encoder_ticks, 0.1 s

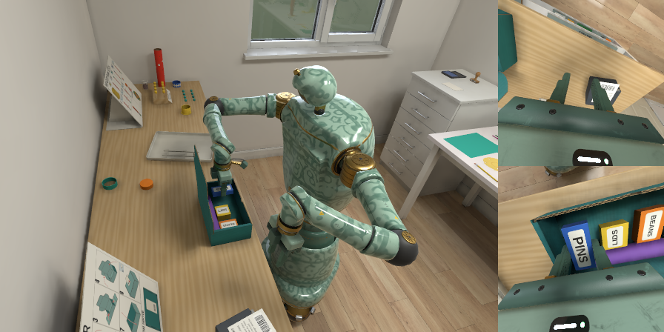R joints 99 27 -92 109 119 -106 123, 457 -79 79, 1 0 -100, 13 99 0, 39. L joints 97 74 -68 118 132 -122 86, 460 359 193, 17 0 -99, -1 100 -1, 40. Torso joints 242. Base. Camera 815 814 972, -37 -69 -62, -90 42 6
3173,2361,998,3290,3401,846,3443,39,3147,2891,1272,3393,3547,666,3027,40,242,0,0,2048

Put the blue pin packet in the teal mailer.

3109,2359,1001,3278,3332,858,3430,37,3147,2891,1272,3393,3548,665,3028,40,242,0,0,2048
